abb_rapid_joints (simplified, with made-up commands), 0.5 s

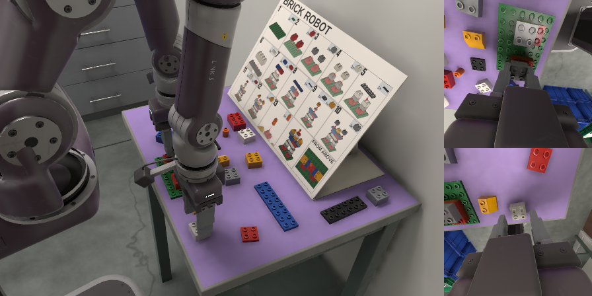R joints 1 29 37 124 0 -10 5, 282 -192 48, 0 0 -100, -11 -99 0, 45. L joints -35 38 27 104 0 12 -67, 344 -6 54, 0 0 -100, -98 21 0, 30. Torso joints 751. Base. Camera 40 -610 649, 43 61 -67, 83 -56 2
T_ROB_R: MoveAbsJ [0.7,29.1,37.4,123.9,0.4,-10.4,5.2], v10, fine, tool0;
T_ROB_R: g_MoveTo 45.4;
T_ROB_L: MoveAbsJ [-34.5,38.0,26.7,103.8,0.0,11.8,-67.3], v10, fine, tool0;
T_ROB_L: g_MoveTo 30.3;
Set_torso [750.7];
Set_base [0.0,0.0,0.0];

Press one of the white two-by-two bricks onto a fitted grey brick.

T_ROB_R: MoveAbsJ [1.0,34.3,39.6,119.7,0.3,-13.7,5.0], v60, fine, tool0;
T_ROB_L: MoveAbsJ [-34.7,38.8,27.2,103.3,-0.8,10.5,-66.4], v20, fine, tool0;
T_ROB_L: g_MoveTo 0.0;
